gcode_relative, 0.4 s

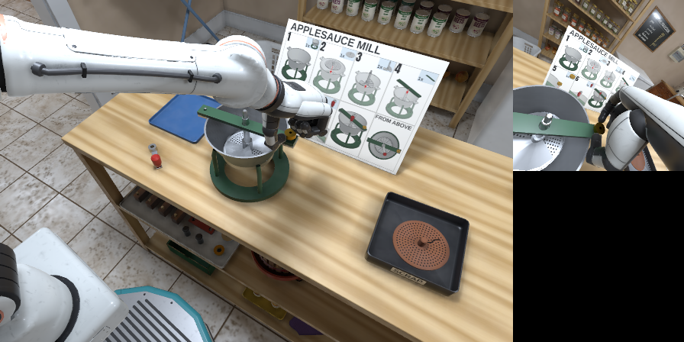R 654 -194 182, 3 -1 -100, 97 -23 3, 14, tips 25 41 154, 25 92 156, 9 61 105, -14 57 94, -30 56 84. Base. Camera 212 -464 729, 46 40 -79, 62 -79 -3

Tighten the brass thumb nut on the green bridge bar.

G91 G1 X0.6 Y0.1 Z-0.2 A0.1 B0.2 C18.9 S14.2
